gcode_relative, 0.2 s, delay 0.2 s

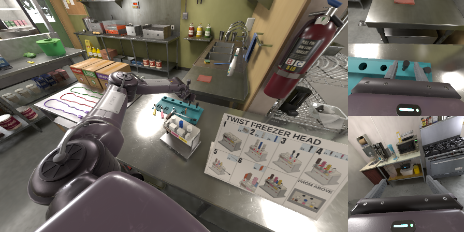R 111 -655 451, 49 -83 -26, -87 -43 -24, 110. L 743 425 94, 69 15 -71, 21 -98 0, 43. Base. Head 40 44. Camera 118 54 612, 55 47 -69, 65 -76 0

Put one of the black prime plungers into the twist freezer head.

T2 G91 G1 X1.0 Y0.1 Z-1.3 A0.0 B0.0 C0.0 S29.3
